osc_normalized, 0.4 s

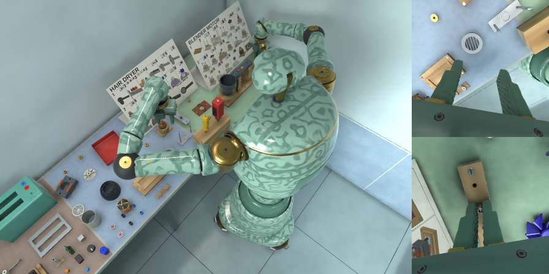R 558 -434 837, 0 0 -100, -98 -18 0, 8. L 400 280 1047, 0 0 -100, -66 -75 0, 46. Base. Camera -239 529 2029, 41 -29 -86, -63 -78 -4

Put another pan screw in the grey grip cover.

[0.001, 0.004, 0.245, 0.000, 0.000, 0.000, 0.87, 0.000, 0.000, 0.000, 0.000, 0.000, 0.000, 0.16, 0.000, 0.000, 0.000]
